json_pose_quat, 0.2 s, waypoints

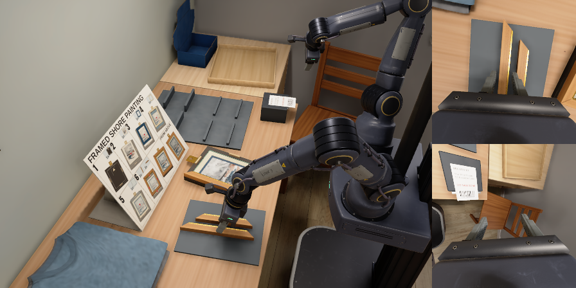R 355 -395 277, 15 -57 -81, 21 -78 59, 76. L 485 345 54, 31 4 -95, 14 -99 0, 34. Base. Camera 257 1134 1080, 23 -73 -65, -95 -31 1
{"right": {"position": [0.355, -0.395, 0.277], "rotation": [0.305, 0.943, 0.126, 0.039], "gripper": 0.076}, "left": {"position": [0.485, 0.345, 0.054], "rotation": [0.009, -0.985, -0.070, -0.160], "gripper": 0.034}, "base": [0.000, 0.000, 0.000]}

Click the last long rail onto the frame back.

{"left": {"position": [0.491, 0.345, 0.036]}}
